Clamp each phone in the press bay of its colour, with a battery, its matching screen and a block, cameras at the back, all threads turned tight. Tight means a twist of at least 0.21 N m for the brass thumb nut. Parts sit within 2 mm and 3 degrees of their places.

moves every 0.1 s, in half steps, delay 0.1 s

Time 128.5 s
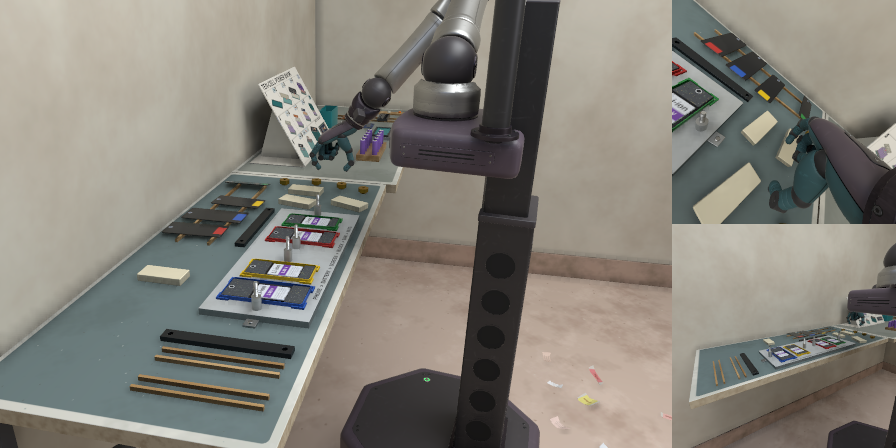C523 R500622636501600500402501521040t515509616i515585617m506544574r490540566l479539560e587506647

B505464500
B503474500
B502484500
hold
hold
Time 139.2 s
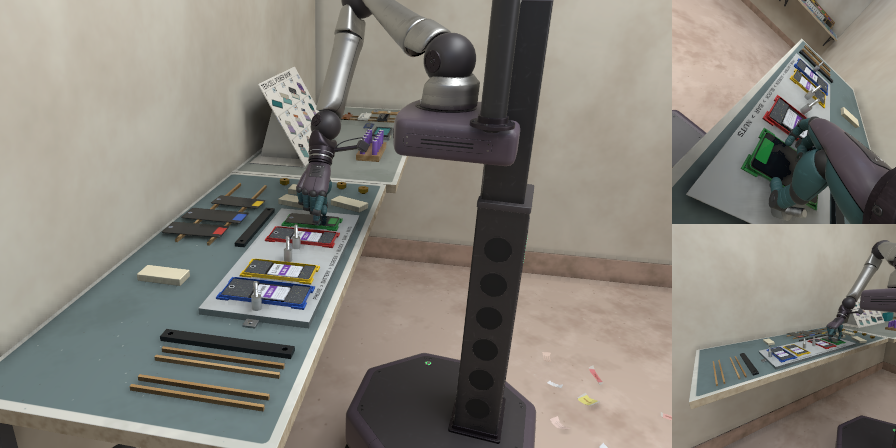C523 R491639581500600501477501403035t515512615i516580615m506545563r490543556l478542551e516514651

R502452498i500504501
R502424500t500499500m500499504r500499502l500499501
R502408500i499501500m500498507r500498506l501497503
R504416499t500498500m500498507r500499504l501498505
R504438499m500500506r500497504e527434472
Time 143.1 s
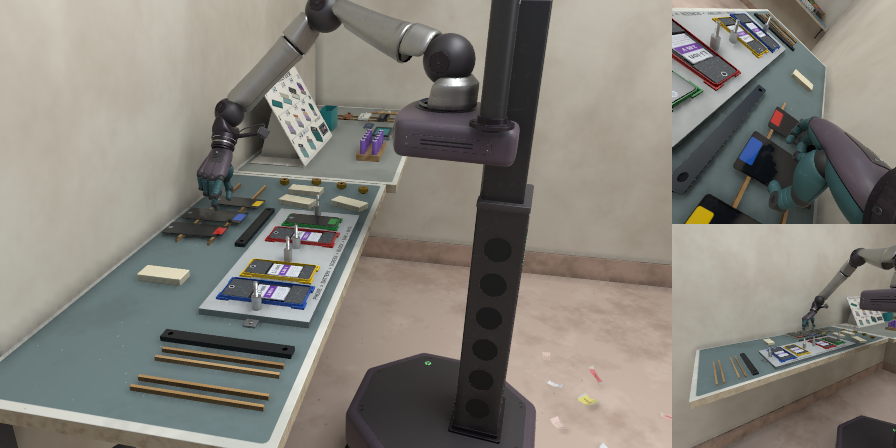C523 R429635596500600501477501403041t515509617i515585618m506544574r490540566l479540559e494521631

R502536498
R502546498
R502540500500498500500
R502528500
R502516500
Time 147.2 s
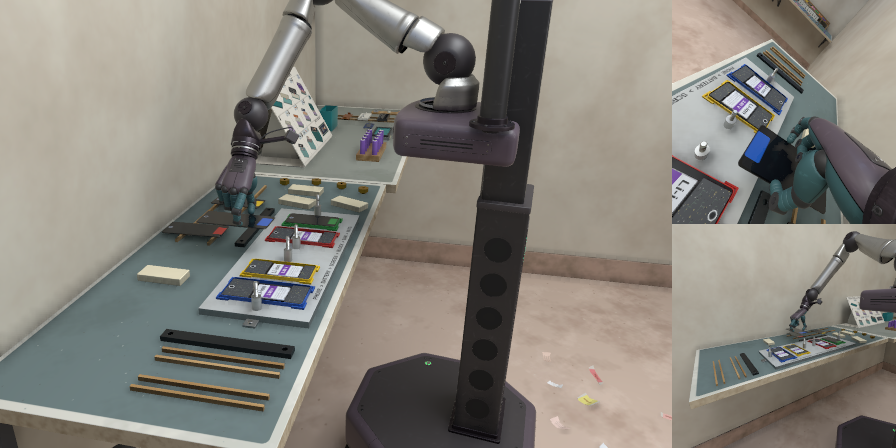C523 R453625538501600501479501402040t515509614i515584613m506545563r490543556l478542551e489504606

R569496349
R569496347
R567500350t501510498i501489498
R563512359
R556528374
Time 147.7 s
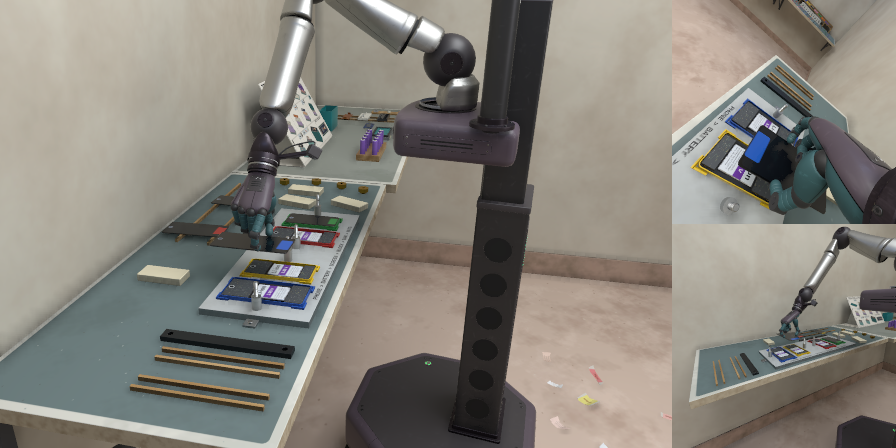C523 R466625508501600501479501402040t516510614i515584613m506545563r490543556l478542551e486503584

R543550410
R528564445
R513560475
R506546491
R504526497
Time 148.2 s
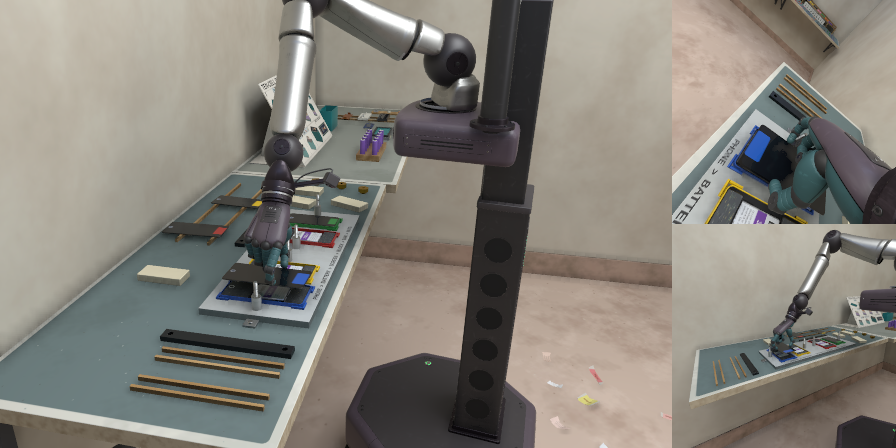C523 R472635493501600501479501402040t516510614i515584613m506545563r490543556l478542551e483513573

hold
hold
hold
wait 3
R498504498
R493510497
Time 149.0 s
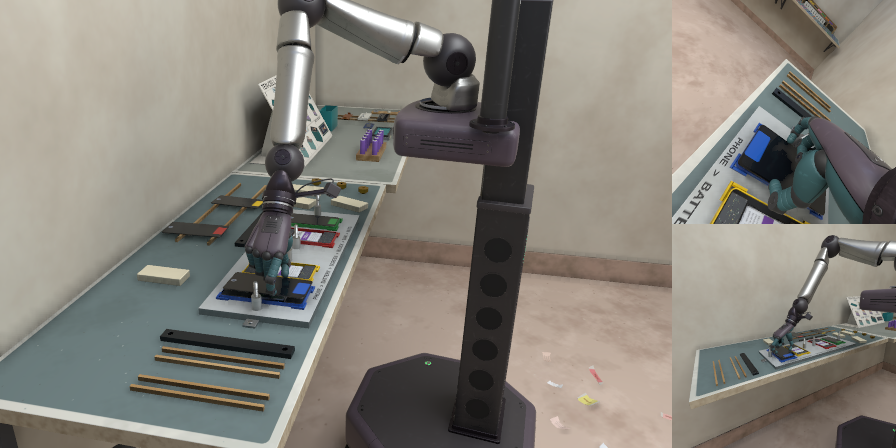C523 R473638493501600501479501402040t516510614i515584613m506545563r490543556l478542551e482515573

R493514497500498502500
R498512498
R500508500
R502504500
hold
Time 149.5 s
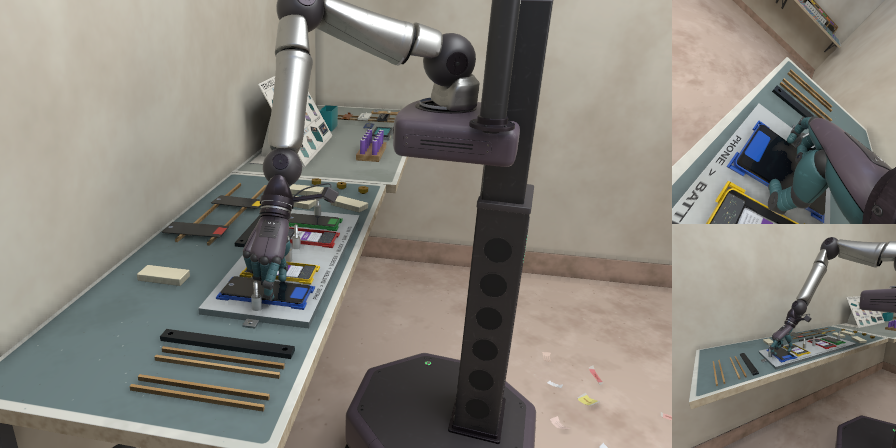C523 R471640492500600501480501402040t516510614i515585613m506545563r490543556l478542551e481517572

R502504502
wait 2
R502502502t499507499i501491498
R502500502t499502500i500497500
R502498502t500499502i500501502
R502496502t500498503i500503504
R502494502t500498503
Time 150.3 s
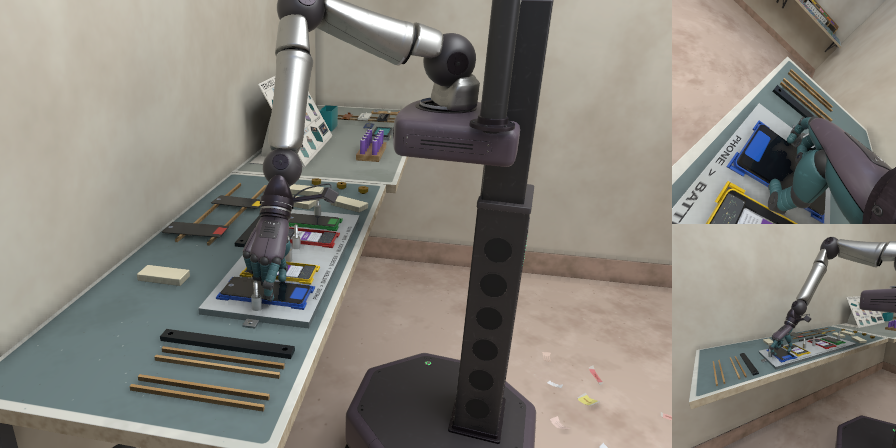C523 R471639492500600501480501402041t516510615i515586615m506545563r490543556l478542551e482516572

R502490502
R502474502
R502452502t500497501
R502424502t500499500i500499501m500499503r500499502l500499501
R502408502t499500500i500498501m500499507r500497503l501497503
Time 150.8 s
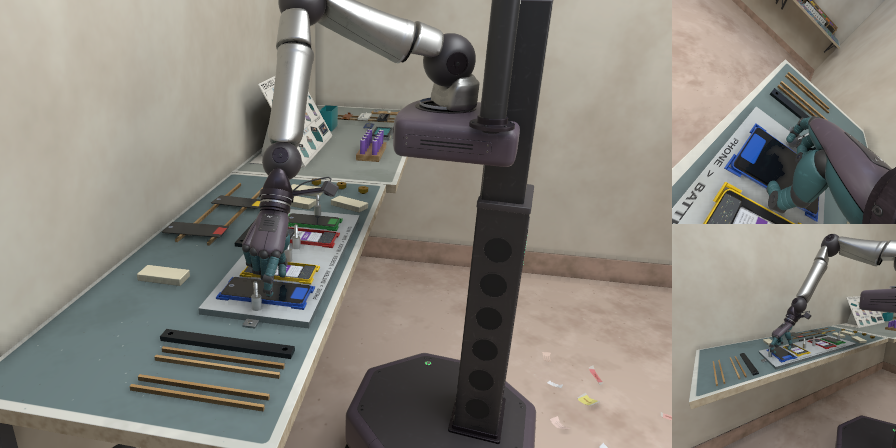C523 R471634492500600501480501402044t516507617i515588617m506544563r490543556l478541551e484511572

R502416502t499501500m500498507r500499505l500498505
R504438501m500500506r500499504
R502464502i500499500m500500505l500500502
Rr500500502l501500502
Rr500500502
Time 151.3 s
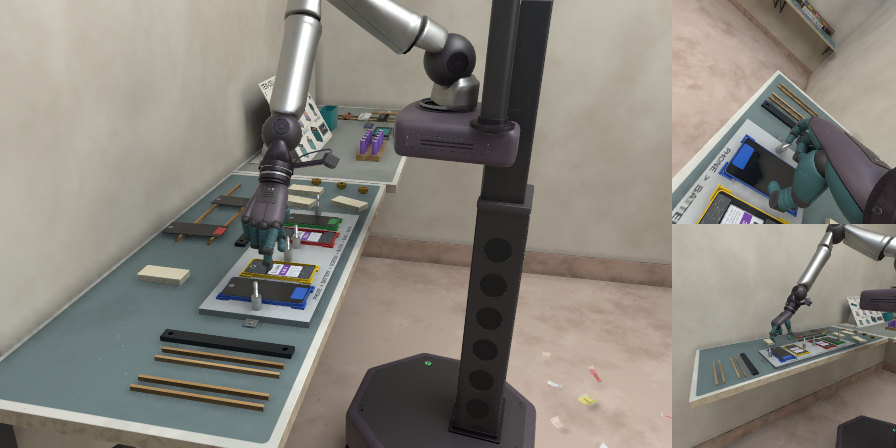C523 R471622492500600501480501402041t515508617i515586617m506543573r490541562l478539556e489500572

Rr500500502
Rr500500502l500500502
Rr500500502
R501498504t500502498i500499499r500499502l500500502
R491498518t500504500i501495500l500500501
R479498539t500501498i500499499
R459498571i500500499e493502555
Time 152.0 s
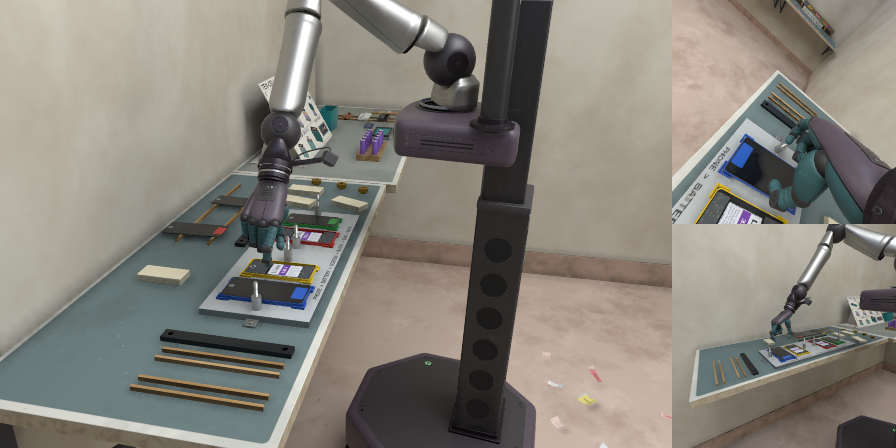C523 R470622494500600501480501402037t515511616i516582617m506543574r490540566l478539559e489500574

R444498597
R430498618
R422498628
R419500635
R420500637500498500500
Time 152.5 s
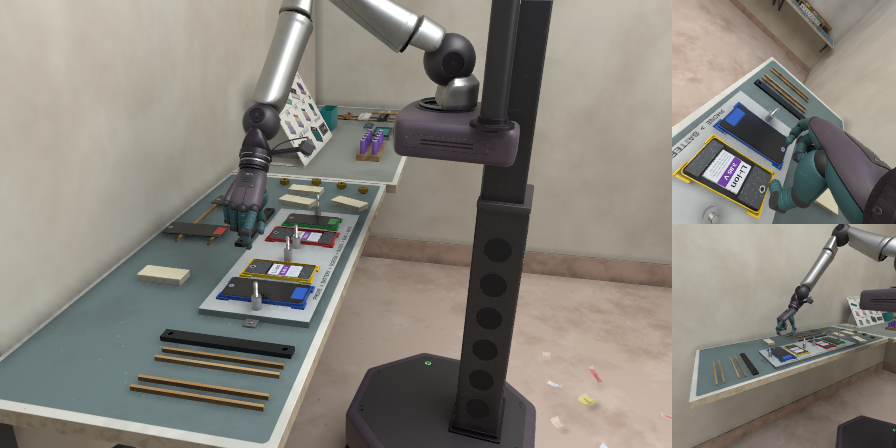C523 R456622516500600501480501402039t515510615i515584616m506543574r490540566l478539560e488501591

R418498639
R418498639
R418500639
R418502639
R418504637500498500500e500532551
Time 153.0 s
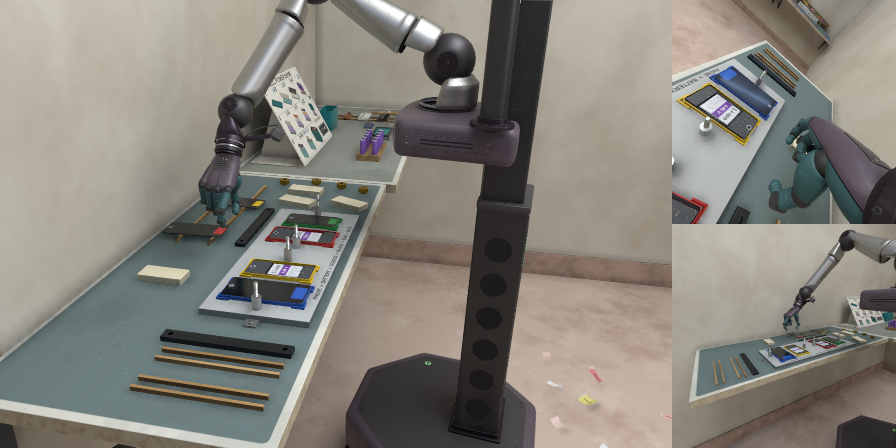C523 R440622543500600501481501402039t515510615i515584616m506543574r490540566l478539560e489505606

R418510637
R421522634
R426536627
R439554604
R458564576
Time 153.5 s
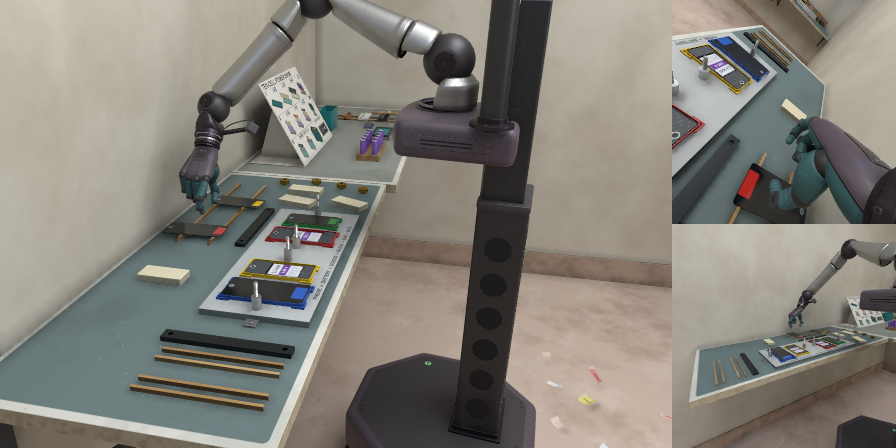C523 R424627568500600501481501402039t515510615i515584616m506543574r490540566l478539560e487515615

R476558544
R490544522
R498524509
hold
hold
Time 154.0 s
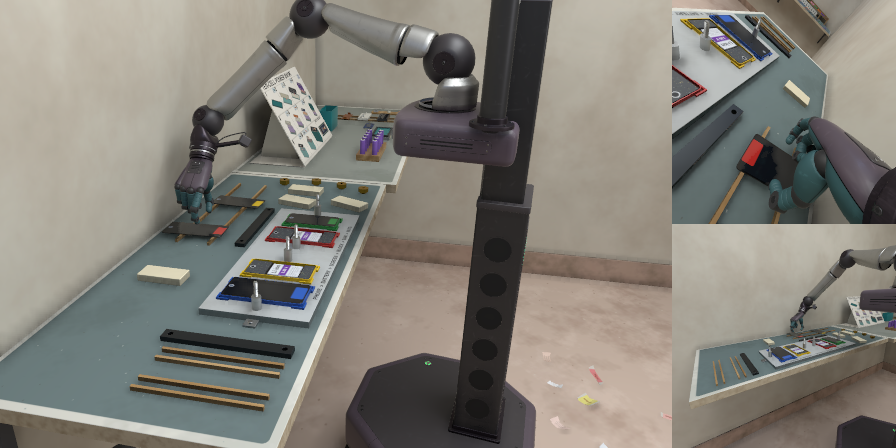C523 R421636573500600501481501402039t515510615i515584616m506543574r490540566l478539560e485524617

hold
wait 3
R504518499500498500500
R504536499
R504546499500498498500
R502540502
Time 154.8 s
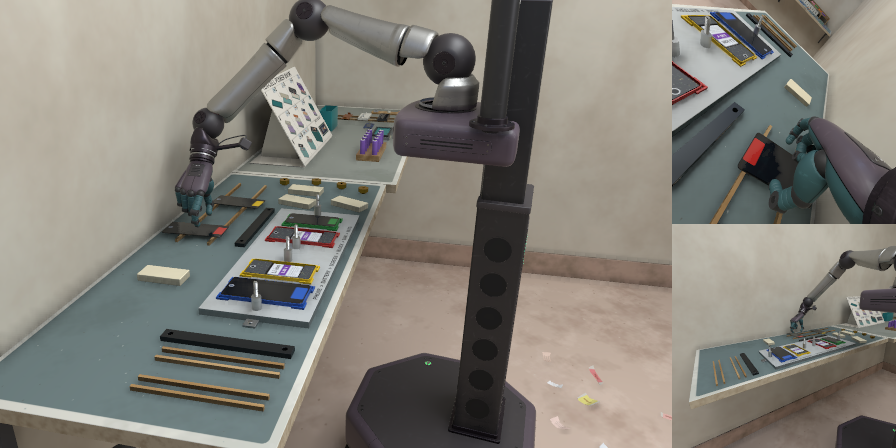C523 R421639573500600501482501402039t515510615i515584616m506543574r490540566l478539560e484527616

R502526502
R502516502
hold
hold
Rt499500500
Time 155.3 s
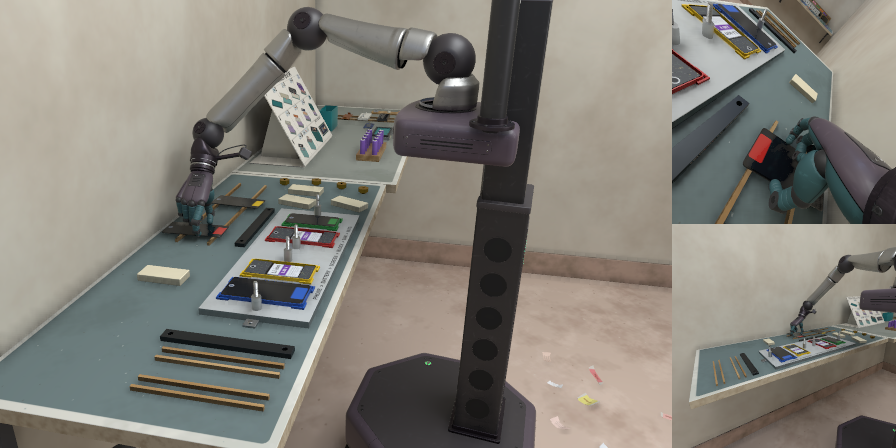C523 R421643573501600500483500402039t515510615i515584615m506543574r490540566l478539560e483530616

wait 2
Ri500495493
hold
Ri501496496
Rt500504500i500497503
Rt500507499i500495503m500500498r500501498l501501498
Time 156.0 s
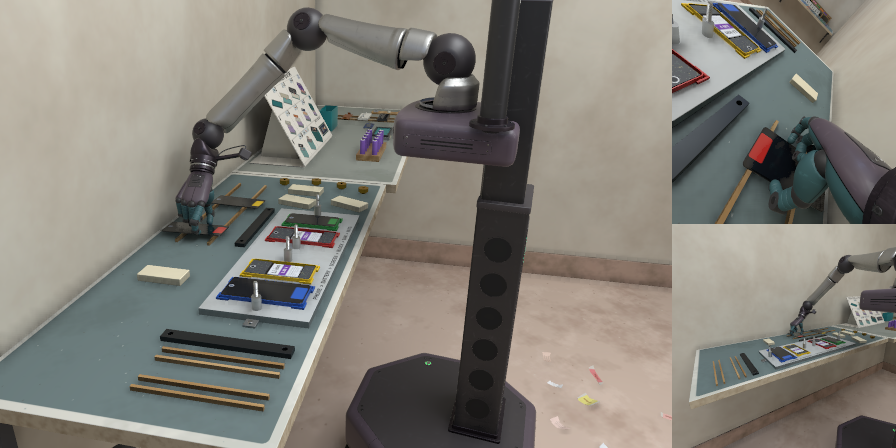C523 R421643573501600501482501402039t515509614i515583610m506543574r490540566l478539560e483530616

Ri500494502m500500497r500500497
Rt500506500m500500497r500500497l501500497
Rt500507500i501493499m500500497r500500497l500500498
Rt500507499i501492498m500500497r500500497l500500498
Rt500508499i501491498m500500497r500500497l500500498
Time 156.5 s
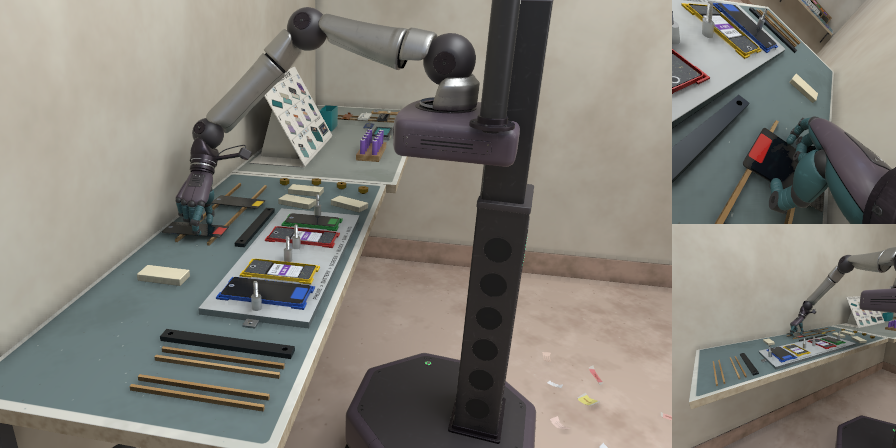C523 R421643573501600501483501402037t515511614i515583613m506543569r490540561l479540556e483530616

hold
R504502501500500500500m500500497r500501497l500501498
hold
Rm500500497l500501498
R503500504m500501498r499501498l500501498
R503496504
R503492504
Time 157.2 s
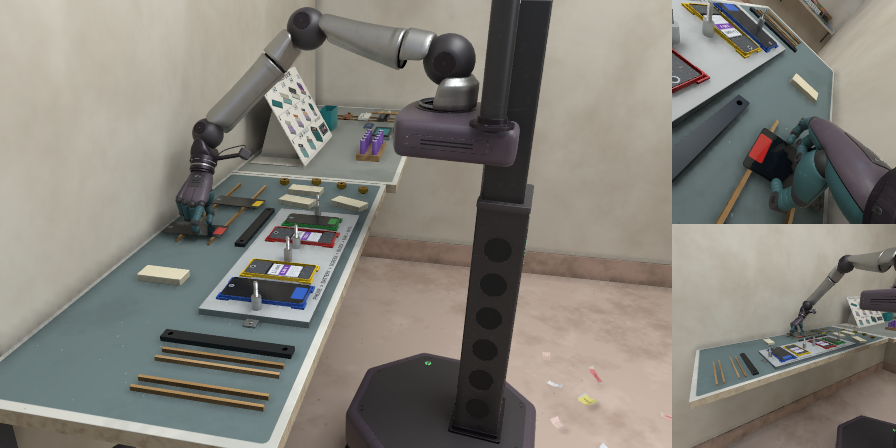C523 R421643573501600501483501402037t515511613i515583613m506544564r490542556l478541552e483530616

R504480501m500501499r500502499
R506458501
R525434495
R555416489
R592416481
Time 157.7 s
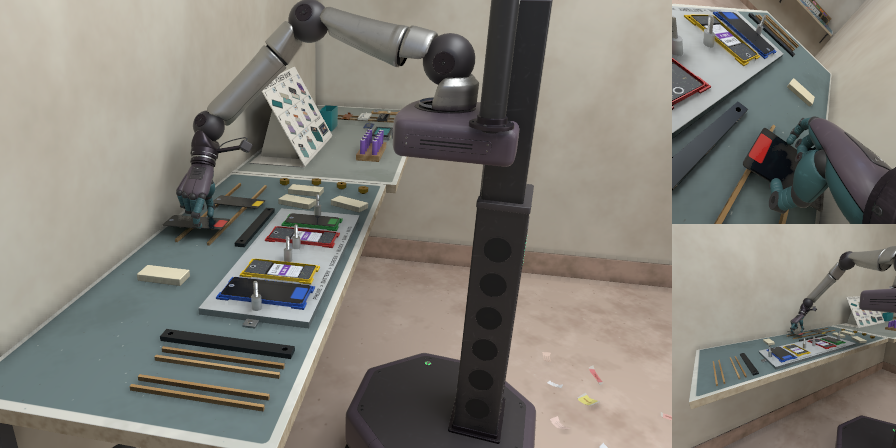C523 R424635572501600501483501402038t515511614i515582613m506545563r490543556l478542551e486522617

R625428475500502500500e556388525
R649450470500504500500
R663470467
R669486466500504500500
R671496465
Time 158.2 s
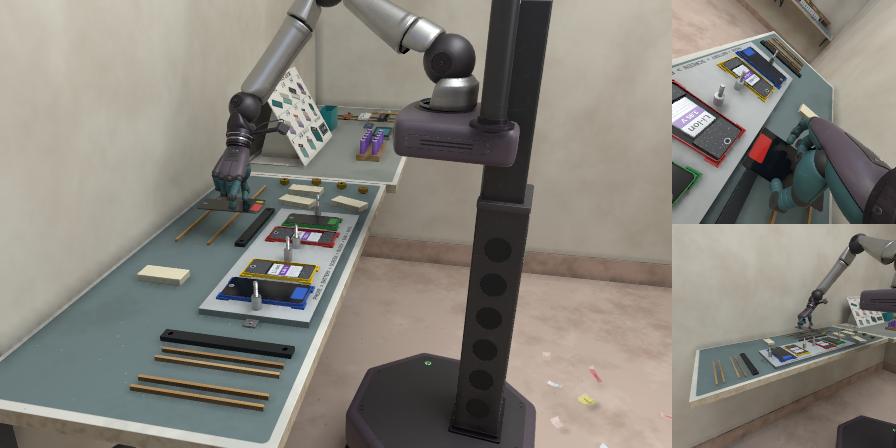C523 R451626567500600501480501402038t515511614i515582613m506545563r490543556l478542551e497504624

R669508466500502500500
R666520464500502500500
R651536467
R621554473
R584560483
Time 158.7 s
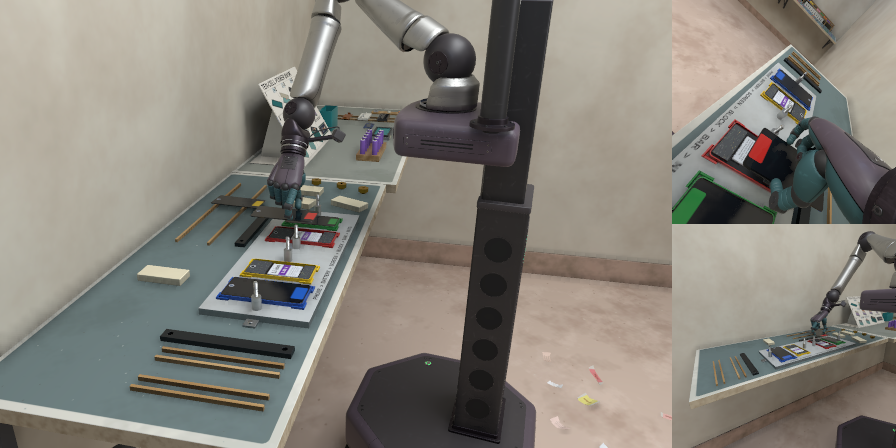C523 R481630560500600501479501402038t515511614i515582613m506545563r490543556l478542551e503506634

R547554490
R524536495
R508520498
hold
hold
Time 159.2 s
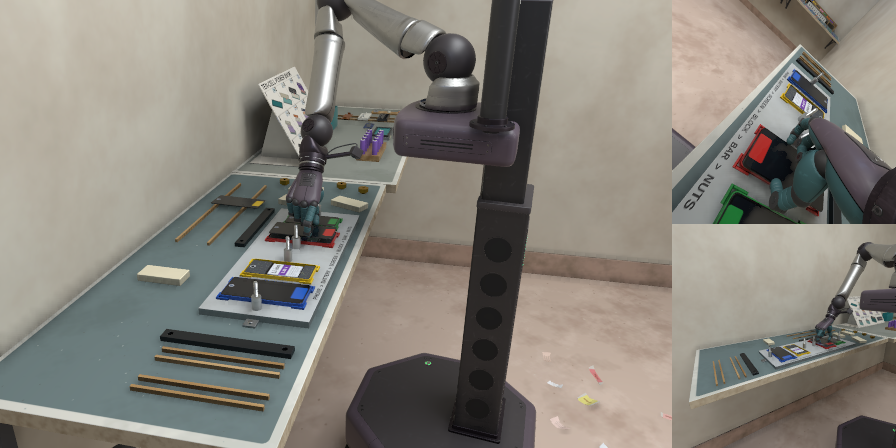C523 R487638559500600501479501402038t515511614i515582613m506545563r490543556l478542551e501515637

hold
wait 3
R502504498
R501510494
R501512494
R501510496
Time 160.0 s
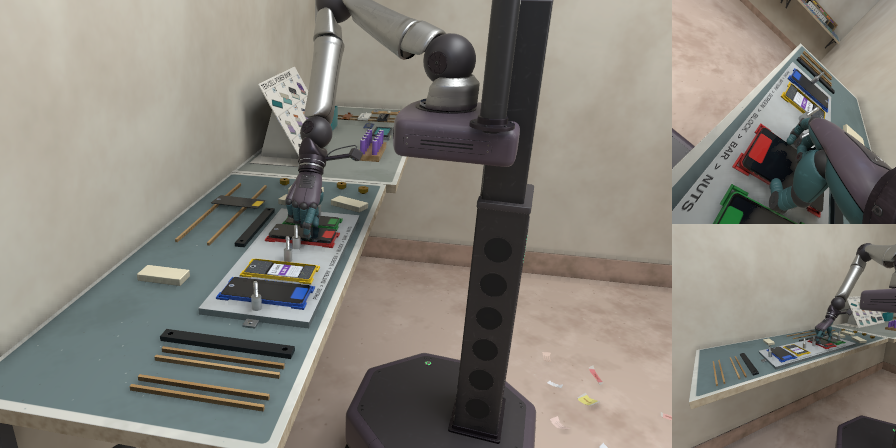C523 R486639558500600501479501402038t515511614i515582613m506545563r490543556l478542551e500517637

hold
hold
hold
Rt500504500i500496500
R502498500t501500500i500499500
Rt500498503i500502504
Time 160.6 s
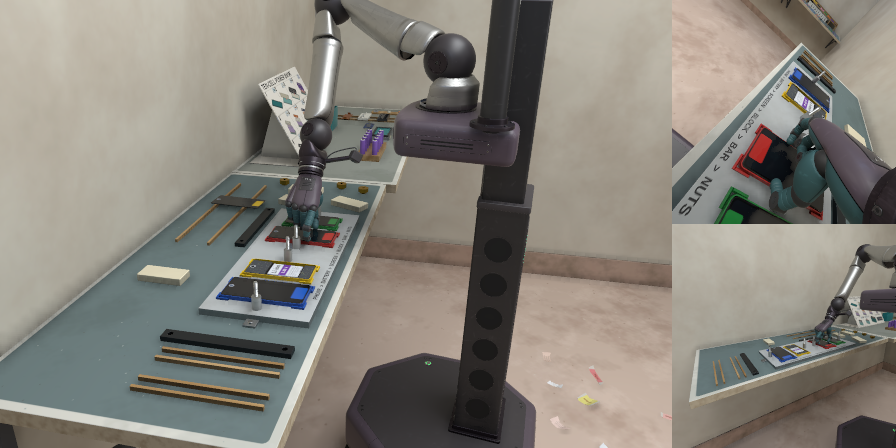C523 R486640558500600501479501402038t515511614i515582613m506545563r490543556l478542551e499517637

R502496500t500497504i500503504
R502494502
R500490502
R500474502
R502454502
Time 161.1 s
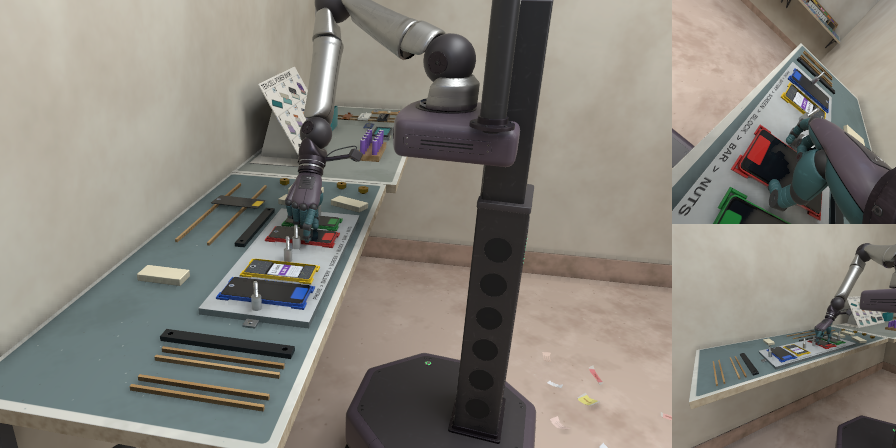C523 R486638558500600501479502402041t515509618i515586617m506545563r490543556l478542551e500515636

R504426501i500500501m500499503r500498502l500499502
R502410500m500500506r500499504l501497503
R502418500t500500499m500500506r500497504l501498505
R502438500m500500506r500499505
Rm500499505r500500504l500500503
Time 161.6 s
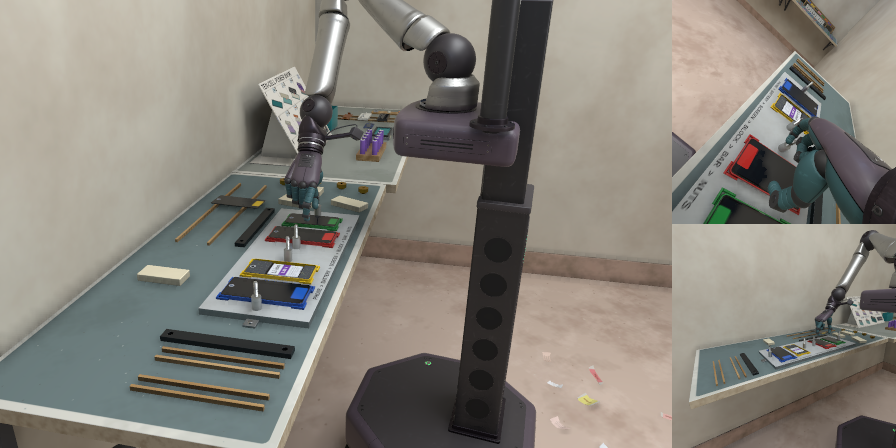C523 R486624558500600501479501402042t515508617i515586618m506545570r490540561l479539556e506500633

Rm500499504r500500504
Rr500500502l500500502
Rr500500502
Rr500500502l501500502
hold
R501498504t500502497i501497496
R487498517t500503500i501496500
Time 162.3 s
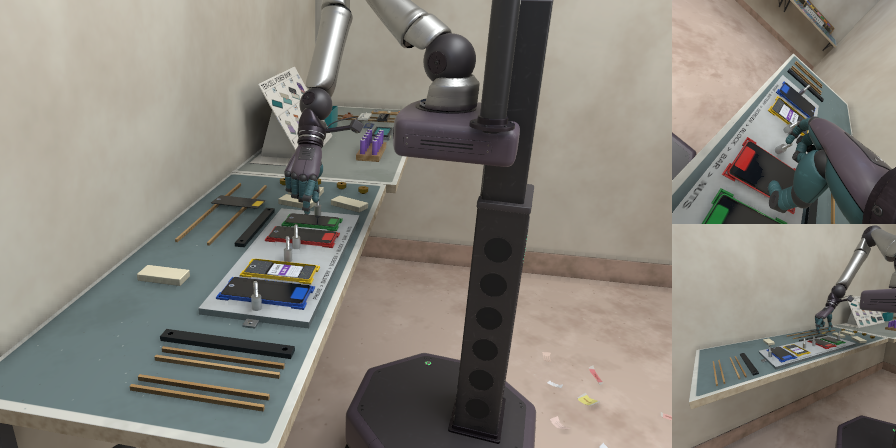C523 R486622558500600501479501402041t515508617i515586618m506544574r490540566l479539560e507498633

R471498537t500509499i501491499m500500498r500500498l500500498e509490504
R444498566500502500500t500502500i500498500m500500501r500499500l500500499e514490507
R425498591t500505499i500495498m500500499r500500498l500500498e517490511
R408498610500504500500t501508498i501493497m500500497r500500497l500500497e515498513
R400498620l501500497e511504514
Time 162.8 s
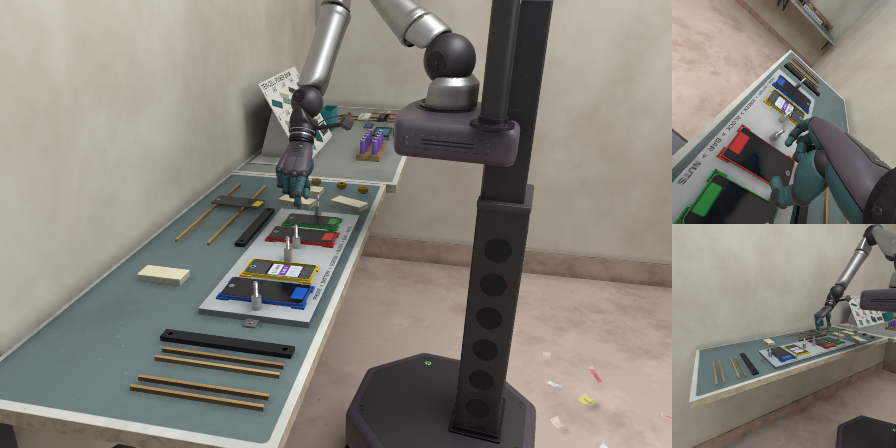C523 R477622568500600501478501402030t515516615i516577615m506544573r490540564l479539558e510496634

R395498625500504500500t500494498i499507499m500500502r500500502l500500502e503514514
R393500628500504500500t499490499r500500502e495522513
R393500628500504500500r500500502
R393502628500504500500r500500501
R393504628502504500500i500501500
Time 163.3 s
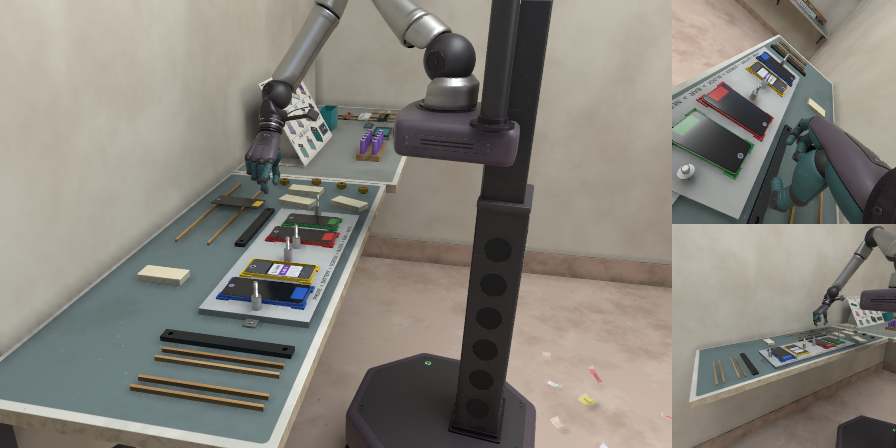C523 R456622592501600501476501403036t515512613i515582614m506544574r490540565l479539559e509501637

R395510625502504502500
R396522623502504502500
R401536618
R420556598
R441568571500502500500
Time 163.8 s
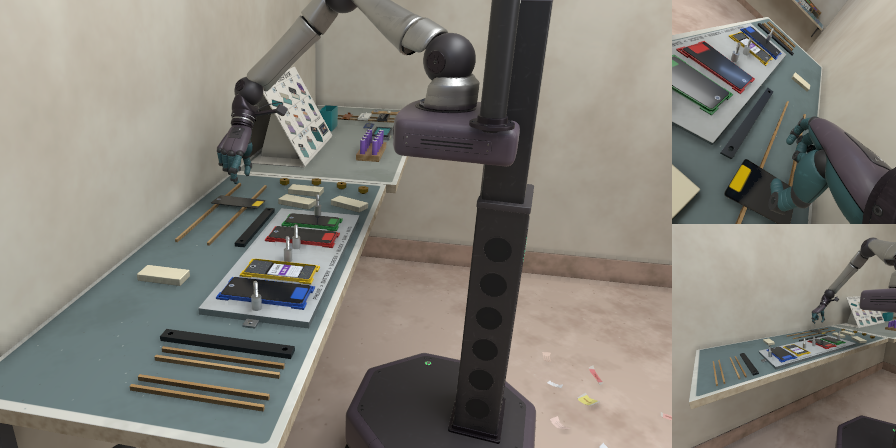C523 R435626616501600501474501404037t515511613i515582614m506544574r490540565l479539559e502516640

R468562541
R486548519
R495526507
hold
hold
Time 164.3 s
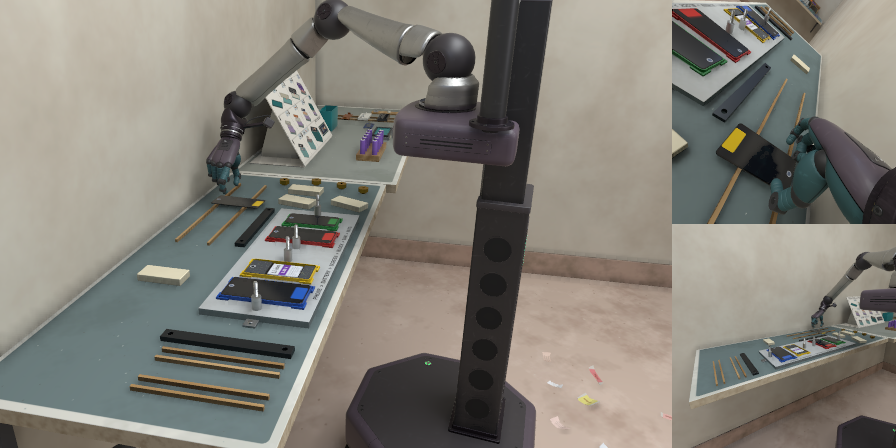C523 R429636624501600501473501404037t515511613i515582614m506544574r490540565l479539559e499527640

hold
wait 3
R502518500500502502500
R500536500
R500544500
R500538500
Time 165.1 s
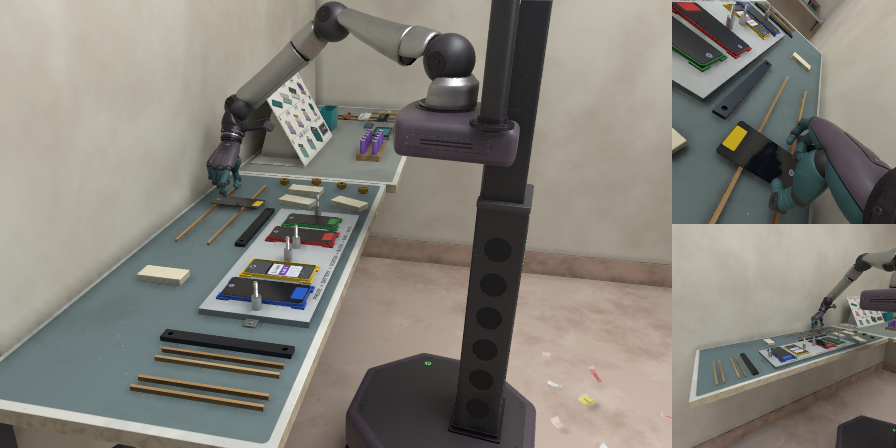C523 R429638624500600501472501404037t515511613i515582614m506544574r490540565l479539559e499528641

R502526500
hold
R502508500
hold
hold
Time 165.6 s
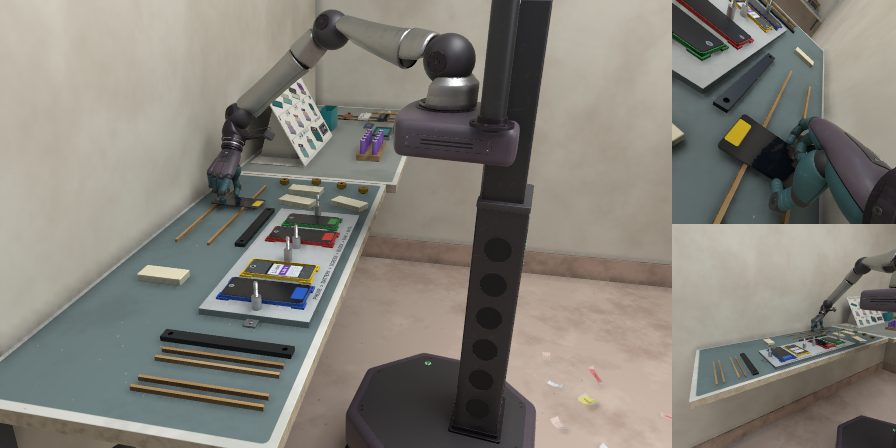C523 R429643623500600501472501404037t515511613i515582613m506544574r490540565l479539559e498533641

hold
Rt501506494i501495495
hold
Rt499500500i500498499
Rt499502502i500495502
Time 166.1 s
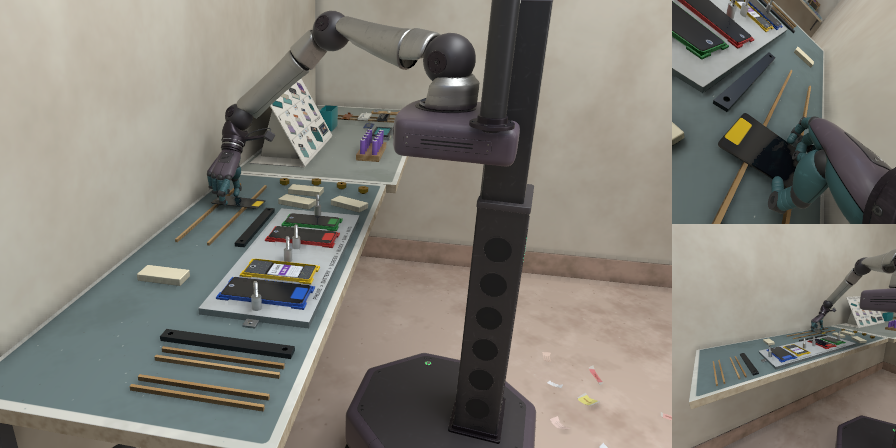C523 R429644624500600501472501404035t516513609i515584609m506544574r490540566l479539559e498533641

Rt499504502i501491501m500500497r500500498l500501498
Rt500507500r500500497l501500497
Rt500508499i501491499m500500497l501501497
Rm500500497r500500497l501501498
Rm500500497r500500497l500500498
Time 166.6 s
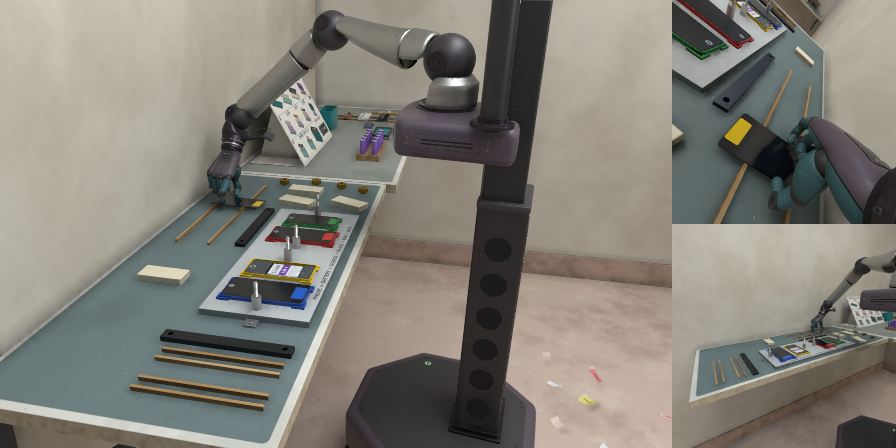C523 R429644623500600501472501404035t516513611i515582611m506544571r490540563l479540556e498533641

Rm500500497l500500498
Rm500500497r500500497l500500498
hold
Rm500500497r500501497l500501498
R502500502
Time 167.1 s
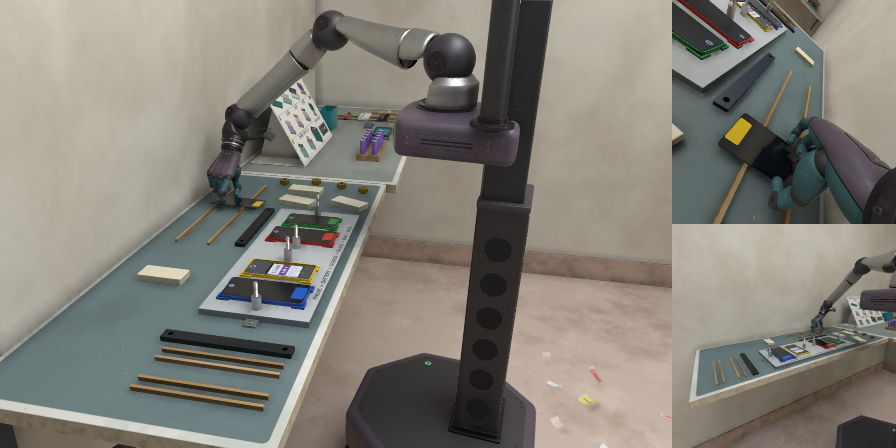C523 R429644623500600501472501404035t516513611i515582611m506544566r491540559l479540553e498533641

hold
R502496502i501491498m500501498r499501499l500501499
R502492502
R502478500
R502456500r500502499
R506430489
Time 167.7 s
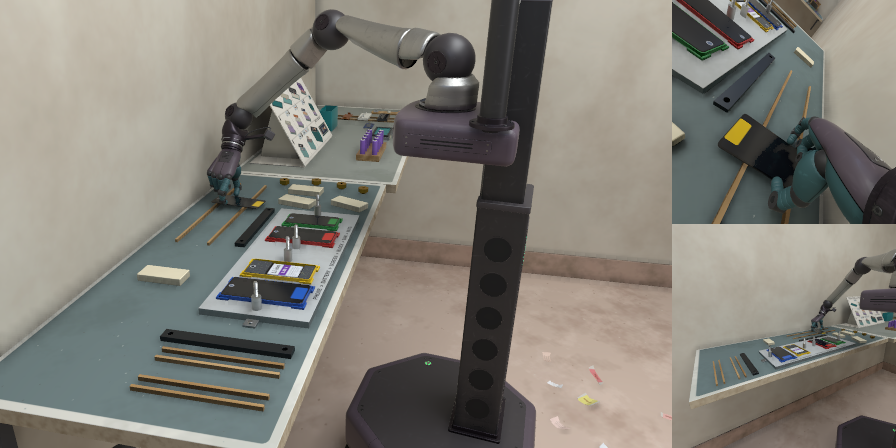C523 R429642624500600501472501404036t516513611i515582611m506545563r490542556l478542551e498531641

R514408469
R524400438e518396480
R535408401500498500500
R546428372
R554452352500496500500
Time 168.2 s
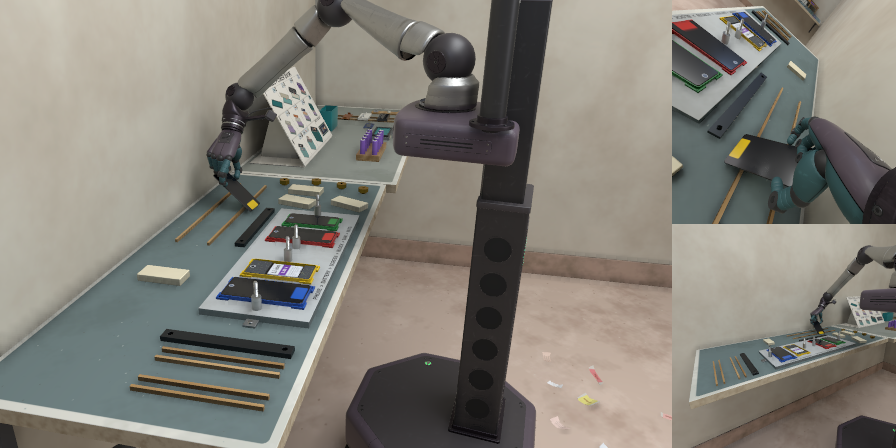C523 R432626614500600501473501404036t516513611i515582611m506545563r490543556l478542551e502512637

R556470346
R558484341
R560492341500498500500
R559496339500496500500
R559498339
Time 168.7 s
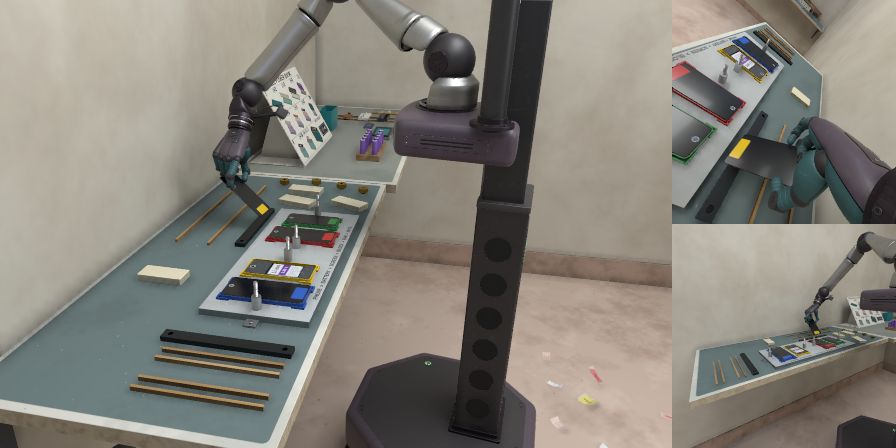C523 R443621583500600502474502403036t516513611i515582611m506545563r490543556l478542551e501502628

R559498339
R560498341498496500500
R560500341
R558504341
R558512341500498500500
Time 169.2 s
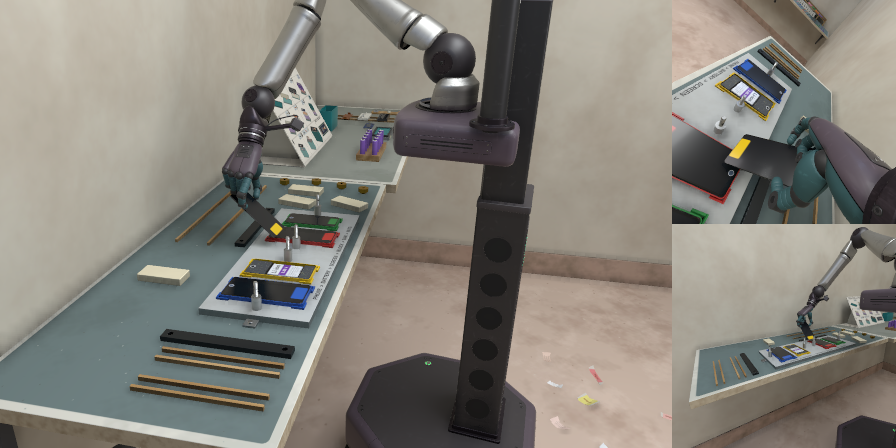C523 R453621555500600501476501403036t516513611i515582611m506545563r490543556l478542551e497500619

R558524345
R556542352500498500500
R548562374t500503499
R536578407t501505495i501496496
R523572444t500497496i501493498m500499512r500497510l501497508
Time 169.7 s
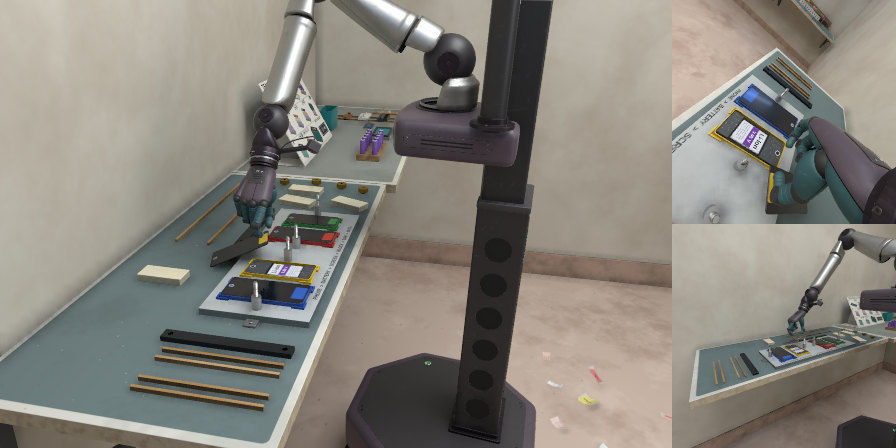C523 R464628523500600502478502403024t516520610i516573609m506545563r490543556l478542551e486507598

R513548473t500497498
R506522491t500501500i500496501
Ri501496500l500500502
Rt501504500i501495500r500500501
Rt501505500i500495500
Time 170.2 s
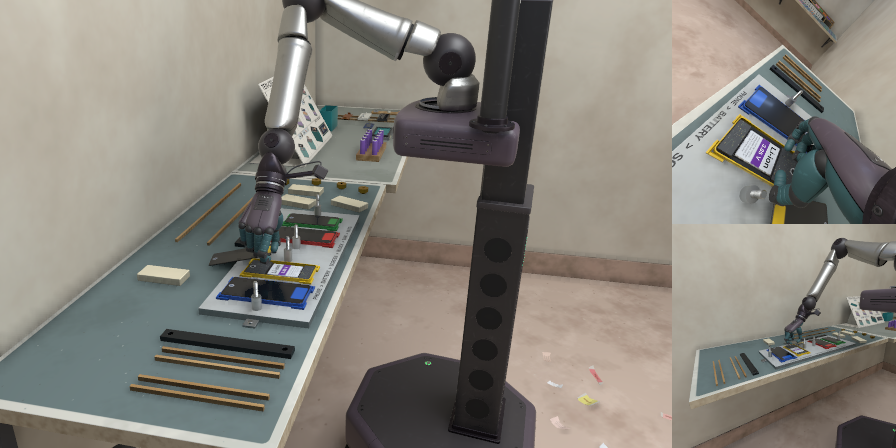C523 R466636518500600502478501403017t516523607i518565608m506544574r490540566l479539559e483513596

Rt501505499i500495500
Rt501505499i501495500
Rt501504500i501495500
Rt500502500i500498500
R502490502t498489501i497519500
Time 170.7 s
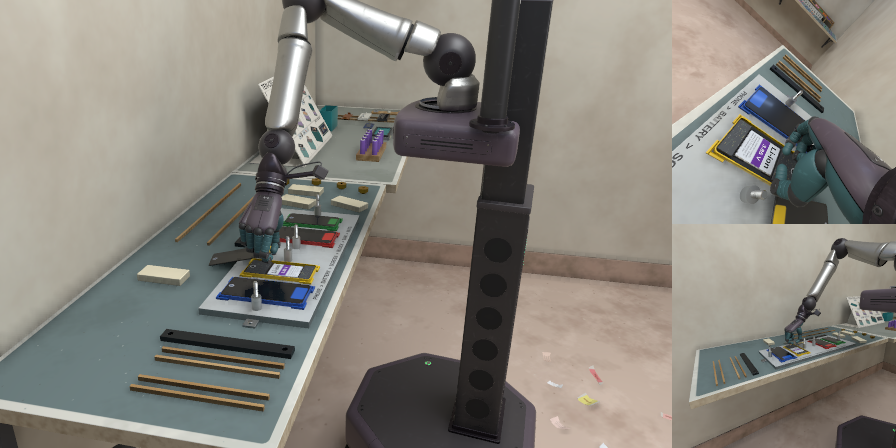C523 R466636518500600501478501403006t518530606i519557608m506544574r490540566l479539559e483513596

R502476502t496482506i496526506
R502468502t497485506
R504468499t498491504
R502474500t500497502
hold
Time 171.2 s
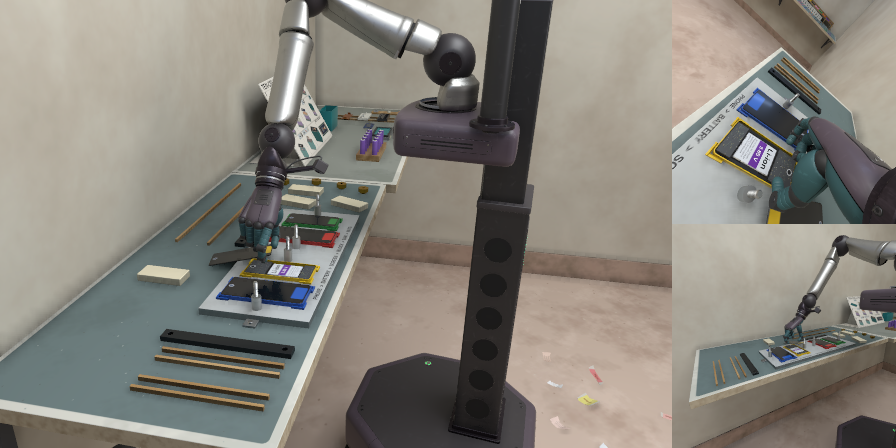C523 R466632518500600501478501403036t514512613i515583614m506544575r490540566l479539559e484509595

R502490502
R502494502
hold
hold
hold
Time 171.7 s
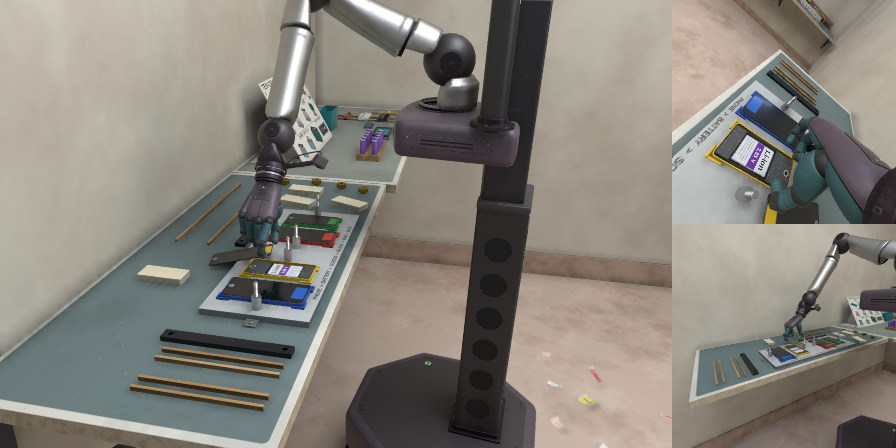C523 R466631518500600501478501403037t515511613i515583614m506544575r490540566l479539559e485508595

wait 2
R483498518500496498500
R460500535496490493500
R425502562493480483500
R400506581489470474500
R390512590491466473500
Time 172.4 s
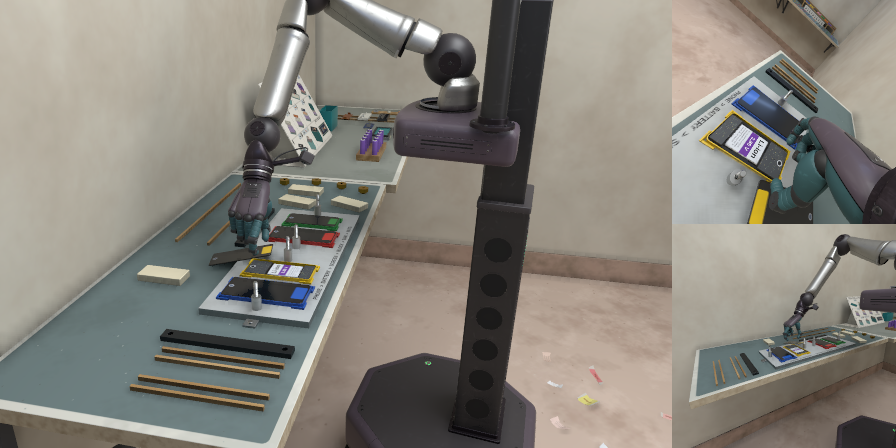C523 R457631524507600499486500401037t515511613i515583614m506544575r490540566l479539559e484511600

R399520588493470475500e476578511
R431524563495480485500e479564498
R461524541498488490500e485550495
R485516517e491530496
Re495516497
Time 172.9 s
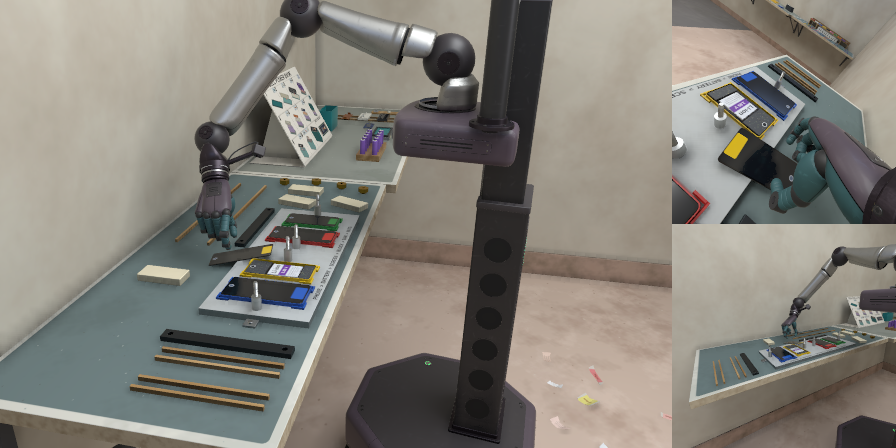C523 R443635536519598497500497400037t515511613i515583614m506544575r490540566l479539559e481523601

hold
R502500502
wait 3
R502518500
R504536499
R504544499
